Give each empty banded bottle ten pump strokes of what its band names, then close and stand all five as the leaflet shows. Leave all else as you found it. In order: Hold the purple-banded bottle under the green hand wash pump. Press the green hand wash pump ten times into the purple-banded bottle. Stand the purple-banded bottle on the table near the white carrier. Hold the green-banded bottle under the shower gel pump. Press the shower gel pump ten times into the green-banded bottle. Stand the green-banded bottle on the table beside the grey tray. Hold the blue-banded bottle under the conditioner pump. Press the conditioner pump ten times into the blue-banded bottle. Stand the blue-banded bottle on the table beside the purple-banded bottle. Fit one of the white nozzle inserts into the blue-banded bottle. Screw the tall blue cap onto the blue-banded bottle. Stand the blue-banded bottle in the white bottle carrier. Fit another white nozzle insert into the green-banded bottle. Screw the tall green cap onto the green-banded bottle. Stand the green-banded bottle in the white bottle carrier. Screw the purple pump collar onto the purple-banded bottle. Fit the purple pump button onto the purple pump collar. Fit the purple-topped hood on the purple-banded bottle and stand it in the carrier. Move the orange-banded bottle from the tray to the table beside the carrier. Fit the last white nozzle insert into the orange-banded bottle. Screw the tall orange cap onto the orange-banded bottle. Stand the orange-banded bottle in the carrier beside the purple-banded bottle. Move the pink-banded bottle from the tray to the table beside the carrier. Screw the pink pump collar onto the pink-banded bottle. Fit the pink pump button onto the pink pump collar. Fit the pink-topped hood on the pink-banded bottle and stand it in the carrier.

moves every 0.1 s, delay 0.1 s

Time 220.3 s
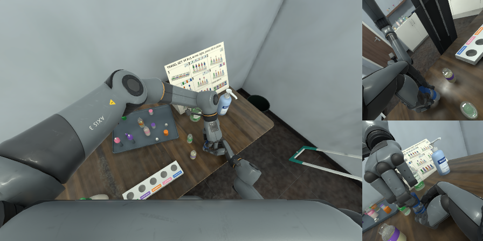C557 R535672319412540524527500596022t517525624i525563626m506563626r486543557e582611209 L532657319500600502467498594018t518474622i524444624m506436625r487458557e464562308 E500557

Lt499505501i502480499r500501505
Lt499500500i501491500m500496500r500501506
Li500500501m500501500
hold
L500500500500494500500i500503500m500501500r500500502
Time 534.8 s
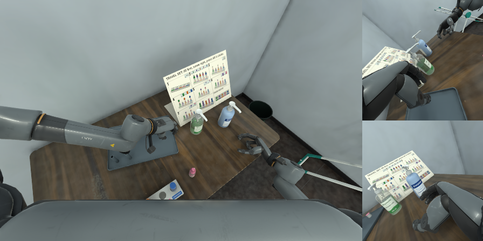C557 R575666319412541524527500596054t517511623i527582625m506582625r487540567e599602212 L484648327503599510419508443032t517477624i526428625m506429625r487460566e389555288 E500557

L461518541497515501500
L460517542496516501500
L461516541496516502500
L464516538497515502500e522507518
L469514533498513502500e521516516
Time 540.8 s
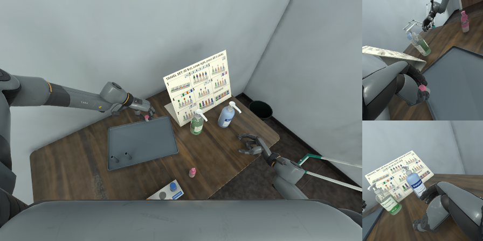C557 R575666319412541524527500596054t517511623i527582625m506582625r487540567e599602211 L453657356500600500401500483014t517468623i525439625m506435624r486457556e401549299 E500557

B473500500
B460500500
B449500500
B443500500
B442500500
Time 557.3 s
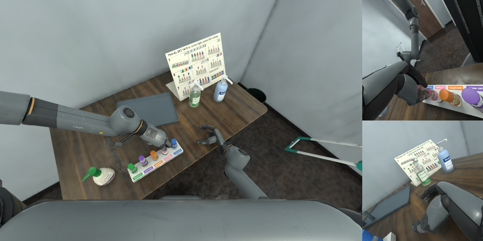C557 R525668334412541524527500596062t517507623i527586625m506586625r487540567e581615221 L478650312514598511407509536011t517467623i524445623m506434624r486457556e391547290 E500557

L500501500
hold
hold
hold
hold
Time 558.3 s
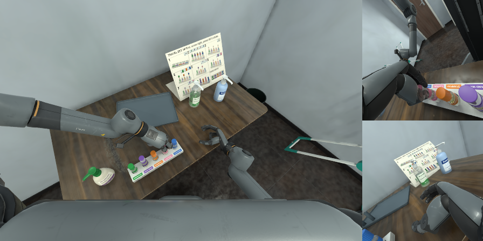C557 R529666331412541524527500596062t517507623i527586625m506586625r487540567e584613218 L478654312514598511407509536011t517467623i524444623m506434624r486457556e392549290 E500557

R493473463 Lt500501500i500499500m500499500
R491470460 Lt500501500i500498500m500499500
R491471462 Lt500502500i500497500m500498500
R494478472 Lt500502500i500497500m500498500
R496487483 Lt500506500i501492501m500495500r500501502
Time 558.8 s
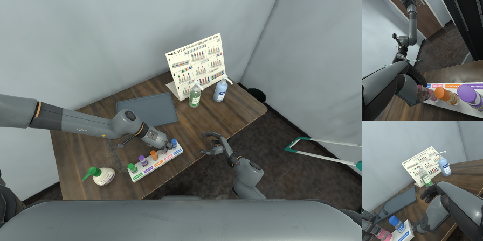C557 R526652313412541525527500596062t517507623i527586625m506586625r487540567e589604201 L478655312514598511407509536015t517469623i524443623m506432625r486457556e392550291 E500557

R498494493 Lt500509500i501488501m500493500r500501505
Li501489501m500496500r500501506
L501500500m500500499r500501505
L501499500i500497500m500503500r500501505
L500493500m500502500r500501504
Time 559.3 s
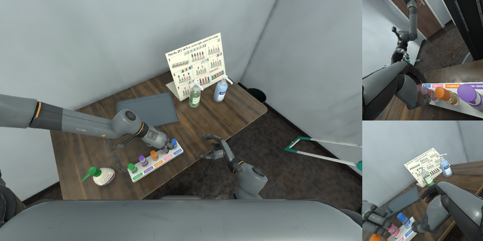C557 R525648309412541524527500596062t517507623i527586625m506586625r487540567e589601196 L478655312514598511407509536034t517478623i526430625m506426624r487459562e392550291 E500557

L499485499
L500479496
L500476491r500500501
L500477478
L500480465
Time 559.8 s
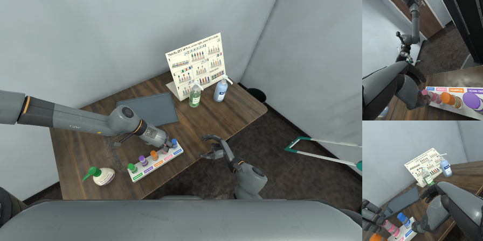C557 R525648309412541524527500596062t517507623i527586625m506586625r487540567e589601196 L478646310514598511407509536034t517478623i526428624m506428624r487460566e390543289 E500557

L500480457
L500480456
L500485466e491489485
L500491479e495496490
L500496491e497499495
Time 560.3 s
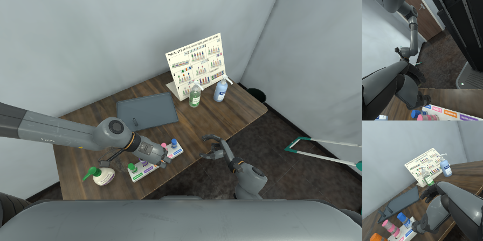C557 R525648309412541524527500596062t517507623i527586625m506586625r487540567e589601196 L477636289514598512407509536034t517478623i526428624m506428624r487460567e384534280 E500557

Le500501499
hold
hold
hold
hold
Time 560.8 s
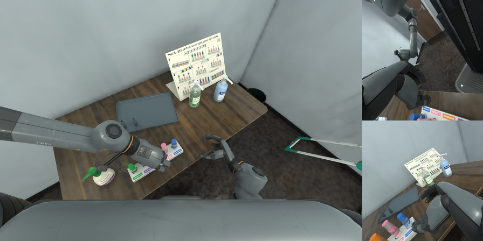C557 R525648309412541524527500596062t517507623i527586625m506586625r487540567e589601196 L477634287514598511407509536034t517478623i526428624m506428624r487460567e383534279 E500557

hold
hold
hold
hold
hold
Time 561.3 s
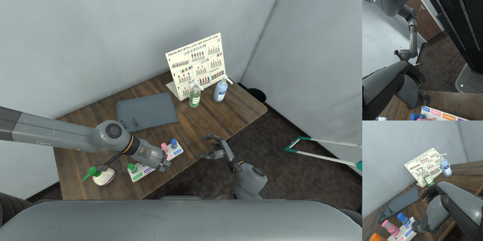C557 R525648309412541524527500596062t517507623i527586625m506586625r487540567e589601196 L477634287514598511407509536034t517478623i526428624m506428624r487460567e383534279 E500557

hold
hold
hold
hold
hold
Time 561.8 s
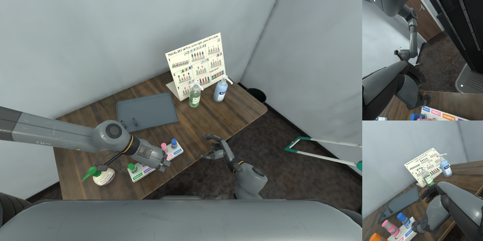C557 R525648309412541524527500596062t517507623i527586625m506586625r487540567e589601196 L477634287514598511407509536034t517478623i526428624m506428624r487460567e383534279 E500557

hold
hold
hold
hold
hold
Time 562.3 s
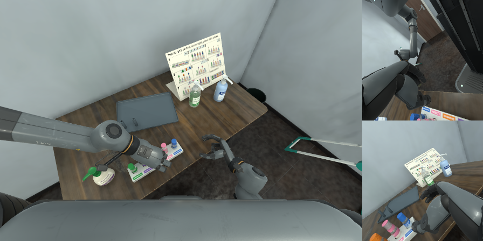C557 R525648309412541524527500596062t517507623i527586625m506586625r487540567e589601196 L477634287514598511407509536034t517478623i526428624m506428624r487460567e383534279 E500557

hold
hold
hold
hold
hold
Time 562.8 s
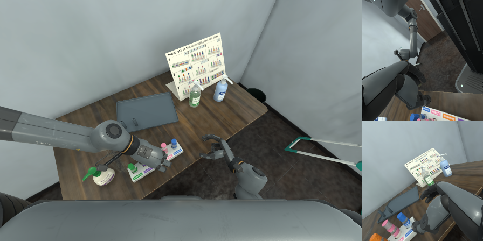C557 R525648309412541524527500596062t517507623i527586625m506586625r487540567e589601196 L477634287514598511407509536034t517478623i526428624m506428624r487460567e383534279 E500557

hold
hold
hold
hold
hold
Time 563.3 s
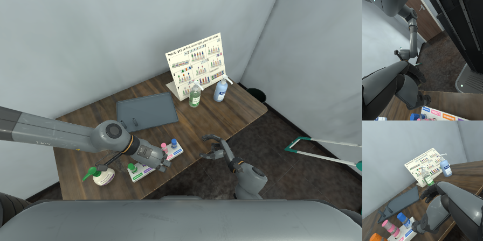C557 R525648309412541524527500596062t517507623i527586625m506586625r487540567e589601196 L477634287514598511407509536034t517478623i526428624m506428624r487460567e383534279 E500557

hold
hold
hold
hold
hold
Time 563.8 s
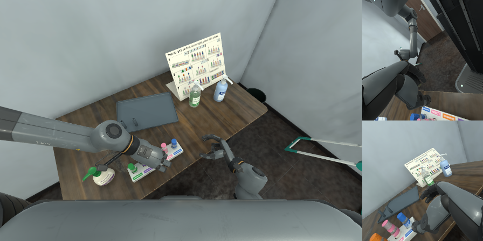C557 R525648309412541524527500596062t517507623i527586625m506586625r487540567e589601196 L477634287514598511407509536034t517478623i526428624m506428624r487460567e383534279 E500557

hold
hold
hold
hold
hold
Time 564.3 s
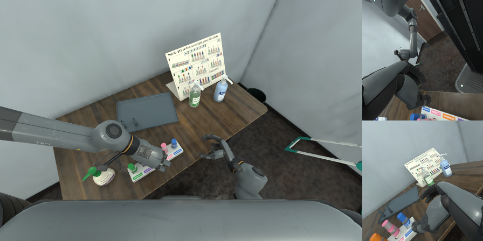C557 R525648309412541524527500596062t517507623i527586625m506586625r487540567e589601196 L477634287514598511407509536034t517478623i526428624m506428624r487460567e383534279 E500557

hold
hold
hold
hold
hold
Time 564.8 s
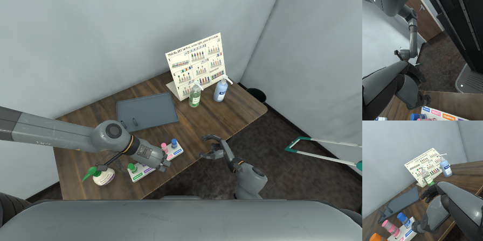C557 R525648309412541524527500596062t517507623i527586625m506586625r487540567e589601196 L477634287514598511407509536034t517478623i526428624m506428624r487460567e383534279 E500557

hold
hold
hold
hold
hold
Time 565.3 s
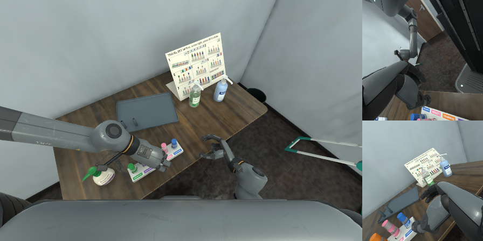C557 R525648309412541524527500596062t517507623i527586625m506586625r487540567e589601196 L477634287514598511407509536034t517478623i526428624m506428624r487460567e383534279 E500557

hold
hold
hold
hold
hold
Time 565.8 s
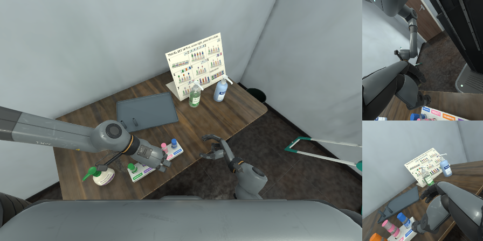C557 R525648309412541524527500596062t517507623i527586625m506586625r487540567e589601196 L477634287514598511407509536034t517478623i526428624m506428624r487460567e383534279 E500557

hold
hold
hold
hold
hold
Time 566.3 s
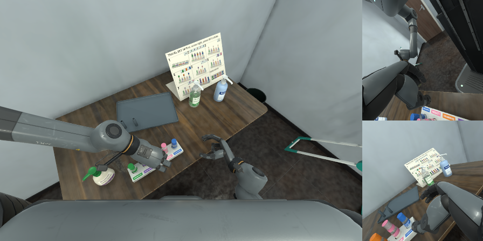C557 R525648309412541524527500596062t517507623i527586625m506586625r487540567e589601196 L477634287514598511407509536034t517478623i526428624m506428624r487460567e383534279 E500557

hold
hold
hold
hold
hold
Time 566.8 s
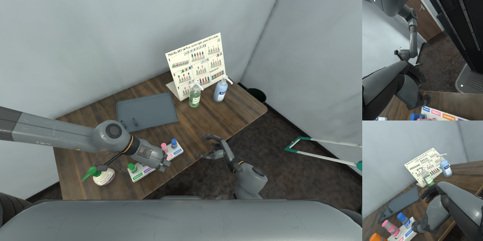C557 R525648309412541524527500596062t517507623i527586625m506586625r487540567e589601196 L477634287514598511407509536034t517478623i526428624m506428624r487460567e383534279 E500557

hold
hold
hold
hold
hold
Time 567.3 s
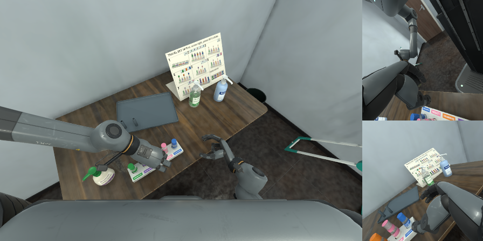C557 R525648309412541524527500596062t517507623i527586625m506586625r487540567e589601196 L477634287514598511407509536034t517478623i526428624m506428624r487460567e383534279 E500557

done
